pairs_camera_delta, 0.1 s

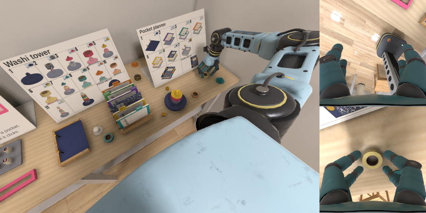R 283 -205 746, 0 52 85, 95 -26 16, 43, tips 19 -30 131, 19 29 131, -19 30 131, -19 -29 131. L -470 314 169, 0 53 85, 50 -74 45, 112, tips 19 66 131, 19 -66 131, -19 -66 131, -19 66 131. Base. Head -40 59. Camera 557, 0 -52 -85

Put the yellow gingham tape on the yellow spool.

R: position x=+0 y=+4 z=+7 rotation rx=+0.1 ry=+0.0 rz=+0.0 grip=-23 thumb thumb_x=+0 thumb_y=+12 thumb_z=+0 index index_x=+0 index_y=-12 index_z=+0 middle middle_x=+0 middle_y=-12 middle_z=+0 ring ring_x=+0 ring_y=+11 ring_z=+0 | L: position x=+0 y=+0 z=+0 | base forward=+0 left=+0 turn_left=+0.0
